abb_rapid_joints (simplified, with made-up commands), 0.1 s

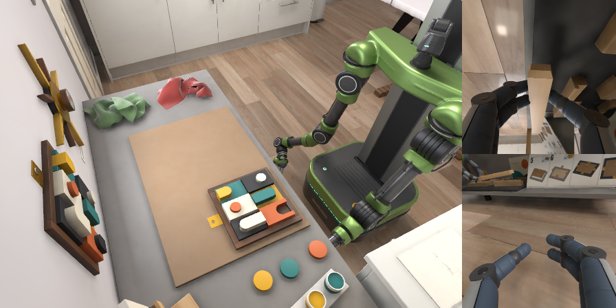R joints 62 2 49 53 -108 -39, 378 -324 90, 86 40 -31, 42 -91 0, 22, tips 0 -20 145, 12 19 146, -12 19 146. L joints 7 26 50 47 -40 157, 688 172 158, 7 -52 -85, 100 2 7, 20, tips 0 19 144, 12 -19 146, -12 -18 146. Torso joints 38. Base. Camera 1030 560 1542, -26 -60 -76, -91 42 -1
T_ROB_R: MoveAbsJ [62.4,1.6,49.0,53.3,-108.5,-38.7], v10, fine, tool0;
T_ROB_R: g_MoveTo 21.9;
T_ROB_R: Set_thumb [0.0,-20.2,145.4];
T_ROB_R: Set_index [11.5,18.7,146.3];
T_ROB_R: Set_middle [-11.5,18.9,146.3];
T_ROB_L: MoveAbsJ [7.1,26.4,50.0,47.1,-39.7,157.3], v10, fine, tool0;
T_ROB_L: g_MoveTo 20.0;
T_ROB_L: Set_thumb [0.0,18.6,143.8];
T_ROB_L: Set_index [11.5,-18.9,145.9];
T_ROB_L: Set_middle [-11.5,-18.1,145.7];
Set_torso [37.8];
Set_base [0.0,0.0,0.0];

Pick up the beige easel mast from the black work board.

T_ROB_R: MoveAbsJ [62.4,1.6,49.1,53.3,-108.5,-38.7], v10, fine, tool0;
T_ROB_R: Set_thumb [0.0,-20.4,145.5];
T_ROB_R: Set_index [11.5,19.0,146.4];
T_ROB_R: Set_middle [-11.5,18.8,146.2];
T_ROB_L: MoveAbsJ [7.5,24.7,52.0,48.5,-38.8,156.7], v80, fine, tool0;
T_ROB_L: g_MoveTo 5.3;
T_ROB_L: Set_thumb [0.0,-1.6,135.3];
T_ROB_L: Set_index [11.5,0.9,138.1];
T_ROB_L: Set_middle [-11.5,-0.3,138.8];
Set_base [0.0,0.1,0.0];
